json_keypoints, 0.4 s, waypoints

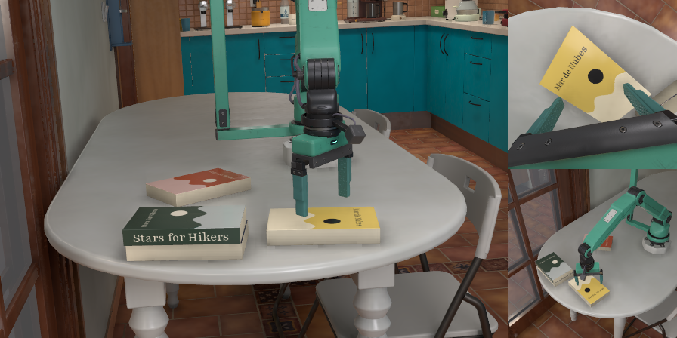R 547 -91 61, -6 1 -100, 66 -75 -5, 110. Camera 1761 -321 420, -97 9 -24, 10 99 -4
{"arm": {"points": [553.7, -92.0, 181.0, 504.0, -42.2, 64.2, 589.4, -139.4, 58.2]}}

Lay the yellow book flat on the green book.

{"arm": {"points": [581.1, -103.1, 184.9, 505.9, -88.0, 72.0, 632.7, -113.5, 59.0]}}
